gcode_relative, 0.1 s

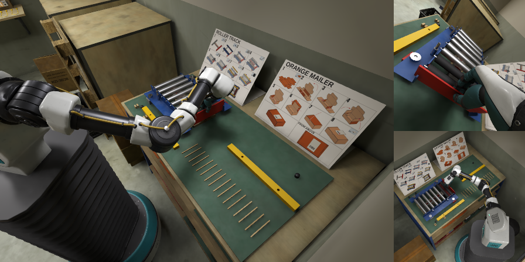R 448 -536 105, 7 -1 -100, 67 74 4, 1, tips 14 37 124, 24 53 126, 5 53 126, -11 43 56, -22 42 51. Base. Camera -287 -704 757, 66 20 -73, 23 -97 -6

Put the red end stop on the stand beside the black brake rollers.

G91 G1 X0.0 Y0.0 Z0.0 A0.0 B0.0 C0.0 S8.4
M100 (thumb) -0.1 -2.7 0.2
M100 (index) 0.0 2.5 0.1
M100 (middle) 0.0 2.5 0.2
